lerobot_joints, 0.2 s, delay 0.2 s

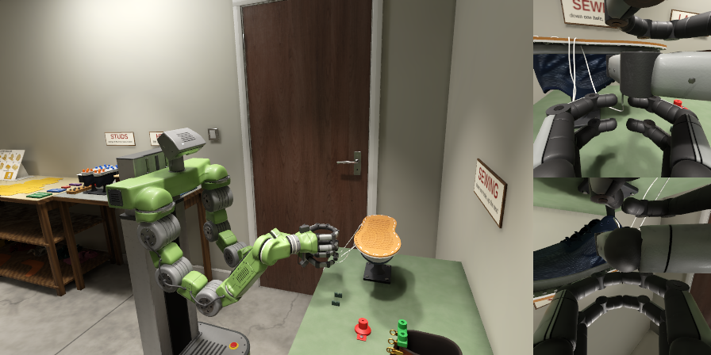R joints 0 15 40 86 73 -75 -98, 678 -16 979, 70 71 0, -71 70 0, 0, tips 18 -5 131, 18 7 131, -18 6 131, -18 -5 131. L joints -25 -10 60 76 -10 -45 119, 682 -19 899, 98 -20 -1, -20 -98 -1, 12, tips 18 14 131, 18 -14 131, -18 -14 130, -18 14 131. Torso joints 407. Base. Camera 890 -1037 1444, -40 89 -24, 92 40 -5
{"right_j1.pos": -0.4, "right_j2.pos": 14.9, "right_j3.pos": 40.3, "right_j4.pos": 86.3, "right_j5.pos": 73.3, "right_j6.pos": -75.4, "right_j7.pos": -98.3, "right_grip.pos": 0, "right_thumb_x.pos": 18.4, "right_thumb_y.pos": -5.4, "right_thumb_z.pos": 130.8, "right_index_x.pos": 18.4, "right_index_y.pos": 6.6, "right_index_z.pos": 131.0, "right_middle_x.pos": -18.4, "right_middle_y.pos": 6.1, "right_middle_z.pos": 131.4, "right_ring_x.pos": -18.4, "right_ring_y.pos": -5.4, "right_ring_z.pos": 131.4, "left_j1.pos": -25.2, "left_j2.pos": -9.7, "left_j3.pos": 60.2, "left_j4.pos": 76.2, "left_j5.pos": -10.2, "left_j6.pos": -45.3, "left_j7.pos": 118.7, "left_grip.pos": 9, "left_thumb_x.pos": 18.4, "left_thumb_y.pos": 14.2, "left_thumb_z.pos": 130.7, "left_index_x.pos": 18.4, "left_index_y.pos": -13.7, "left_index_z.pos": 130.7, "left_middle_x.pos": -18.4, "left_middle_y.pos": -14.1, "left_middle_z.pos": 130.4, "left_ring_x.pos": -18.4, "left_ring_y.pos": 13.8, "left_ring_z.pos": 130.5, "t1.pos": 407.4, "forward.pos": 0.0, "left.pos": 0.0, "turn_left.pos": 0.0}

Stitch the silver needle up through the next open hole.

{"right_j1.pos": -0.4, "right_j2.pos": 14.9, "right_j3.pos": 40.3, "right_j4.pos": 86.3, "right_j5.pos": 73.4, "right_j6.pos": -75.4, "right_j7.pos": -98.3, "right_grip.pos": 0, "right_thumb_x.pos": 18.4, "right_thumb_y.pos": -1.4, "right_thumb_z.pos": 128.8, "right_index_x.pos": 18.4, "right_index_y.pos": 0.6, "right_index_z.pos": 127.7, "right_middle_x.pos": -18.4, "right_middle_y.pos": -0.6, "right_middle_z.pos": 127.7, "right_ring_x.pos": -18.4, "right_ring_y.pos": 1.3, "right_ring_z.pos": 127.7, "left_j1.pos": -25.2, "left_j2.pos": -9.6, "left_j3.pos": 60.2, "left_j4.pos": 76.1, "left_j5.pos": -10.2, "left_j6.pos": -45.2, "left_j7.pos": 118.7, "left_grip.pos": 2, "left_thumb_x.pos": 18.4, "left_thumb_y.pos": 8.8, "left_thumb_z.pos": 130.7, "left_index_x.pos": 18.4, "left_index_y.pos": -8.5, "left_index_z.pos": 130.7, "left_middle_x.pos": -18.4, "left_middle_y.pos": -9.1, "left_middle_z.pos": 130.4, "left_ring_x.pos": -18.4, "left_ring_y.pos": 8.6, "left_ring_z.pos": 130.5, "t1.pos": 407.4, "forward.pos": 0.0, "left.pos": 0.0, "turn_left.pos": 0.0}
